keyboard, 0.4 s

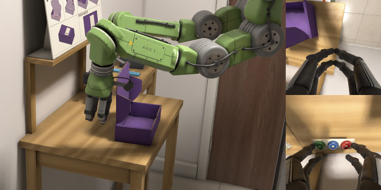R -137 610 1667, -33 94 10, -29 0 -96, 92, tips 18 -54 146, 18 54 147, -18 42 147, -18 -41 146. L -96 558 1238, -7 98 18, -19 17 -97, 0, tips 18 9 146, 18 -5 146, -18 -6 146, -18 7 146. Base. Camera 1498, 2 36 93, 100 -6 0

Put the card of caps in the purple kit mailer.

R> r4 x15
